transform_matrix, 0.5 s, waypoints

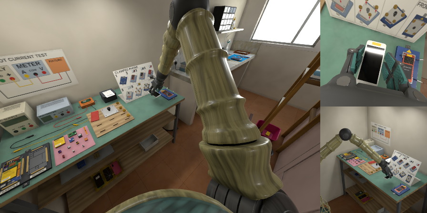R 901 -448 116, 49 8 -87, 16 -99 0, 56. Base. Camera 124 -45 635, 67 -40 -62, -51 -86 0
matrix: 0.856 0.163 0.490 0.901 0.143 -0.987 0.078 -0.448 0.496 0.004 -0.868 0.116; gripper: 0.056
base: 0.000 0.000 0.000

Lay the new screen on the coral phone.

matrix: 0.855 0.165 0.492 0.934 0.145 -0.986 0.080 -0.614 0.498 0.002 -0.867 0.101; gripper: 0.048
